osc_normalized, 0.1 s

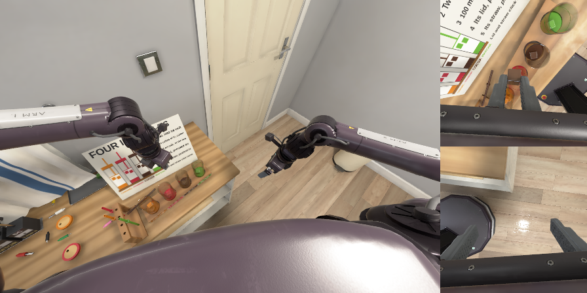R 388 -276 166, 20 16 -97, 64 -77 0, 110. L 439 163 224, 10 2 -99, -56 -83 -7, 19. Base. Camera 127 -14 746, 57 -10 -82, -18 -98 0

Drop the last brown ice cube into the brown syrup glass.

[0.000, 0.000, 0.000, 0.000, 0.000, 0.000, -1.00, -0.007, -0.087, -0.102, 0.000, 0.039, -0.074, 0.69, 0.000, 0.000, 0.000]
